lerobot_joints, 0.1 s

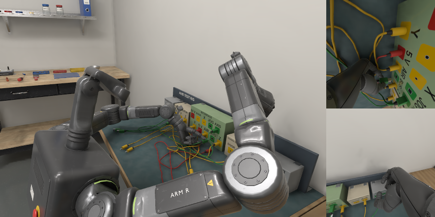R joints 146 44 -92 87 81 -88 96, 619 -237 272, 37 37 -85, 72 -70 0, 14, tips 17 26 106, 17 67 108, 6 44 74, -10 41 66, -22 39 60. L joints 102 34 -78 88 95 -54 163, 663 9 36, 42 -90 -11, -1 -13 99, 3, tips 13 -34 125, 16 -59 126, 6 -45 62, -10 -43 55, -22 -42 51. Torso joints 118. Base. Camera -40 -573 531, 58 74 -35, 79 -61 2
{"right_j1.pos": 146.3, "right_j2.pos": 44.1, "right_j3.pos": -92.1, "right_j4.pos": 87.3, "right_j5.pos": 80.6, "right_j6.pos": -88.3, "right_j7.pos": 95.7, "right_grip.pos": 15, "right_thumb_x.pos": 16.7, "right_thumb_y.pos": 26.4, "right_thumb_z.pos": 106.5, "right_index_x.pos": 17.5, "right_index_y.pos": 67.3, "right_index_z.pos": 107.6, "right_middle_x.pos": 6.3, "right_middle_y.pos": 43.9, "right_middle_z.pos": 73.8, "right_ring_x.pos": -9.5, "right_ring_y.pos": 40.6, "right_ring_z.pos": 66.3, "right_little_x.pos": -21.6, "right_little_y.pos": 39.0, "right_little_z.pos": 60.0, "left_j1.pos": 102.0, "left_j2.pos": 34.2, "left_j3.pos": -78.0, "left_j4.pos": 87.7, "left_j5.pos": 95.0, "left_j6.pos": -53.6, "left_j7.pos": 163.5, "left_grip.pos": 3, "left_thumb_x.pos": 13.4, "left_thumb_y.pos": -34.3, "left_thumb_z.pos": 124.8, "left_index_x.pos": 15.5, "left_index_y.pos": -58.9, "left_index_z.pos": 126.2, "left_middle_x.pos": 6.4, "left_middle_y.pos": -44.9, "left_middle_z.pos": 62.4, "left_ring_x.pos": -10.0, "left_ring_y.pos": -43.3, "left_ring_z.pos": 55.4, "left_little_x.pos": -21.9, "left_little_y.pos": -41.8, "left_little_z.pos": 51.0, "t1.pos": 118.4, "forward.pos": 0.0, "left.pos": 0.0, "turn_left.pos": 0.0}

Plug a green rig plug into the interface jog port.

{"right_j1.pos": 146.3, "right_j2.pos": 44.1, "right_j3.pos": -92.1, "right_j4.pos": 87.2, "right_j5.pos": 80.6, "right_j6.pos": -88.3, "right_j7.pos": 95.7, "right_grip.pos": 14, "right_thumb_x.pos": 16.7, "right_thumb_y.pos": 26.4, "right_thumb_z.pos": 106.4, "right_index_x.pos": 17.1, "right_index_y.pos": 67.3, "right_index_z.pos": 107.6, "right_middle_x.pos": 6.3, "right_middle_y.pos": 43.7, "right_middle_z.pos": 73.4, "right_ring_x.pos": -9.6, "right_ring_y.pos": 40.6, "right_ring_z.pos": 65.5, "right_little_x.pos": -21.5, "right_little_y.pos": 39.0, "right_little_z.pos": 59.5, "left_j1.pos": 103.0, "left_j2.pos": 31.9, "left_j3.pos": -78.2, "left_j4.pos": 84.0, "left_j5.pos": 96.2, "left_j6.pos": -55.9, "left_j7.pos": 167.5, "left_grip.pos": 0, "left_thumb_x.pos": 15.9, "left_thumb_y.pos": -48.1, "left_thumb_z.pos": 120.5, "left_index_x.pos": 17.7, "left_index_y.pos": -44.9, "left_index_z.pos": 121.7, "left_middle_x.pos": 6.3, "left_middle_y.pos": -45.0, "left_middle_z.pos": 62.4, "left_ring_x.pos": -10.0, "left_ring_y.pos": -42.9, "left_ring_z.pos": 55.4, "left_little_x.pos": -21.3, "left_little_y.pos": -41.2, "left_little_z.pos": 51.2, "t1.pos": 118.3, "forward.pos": 0.0, "left.pos": 0.2, "turn_left.pos": 0.0}
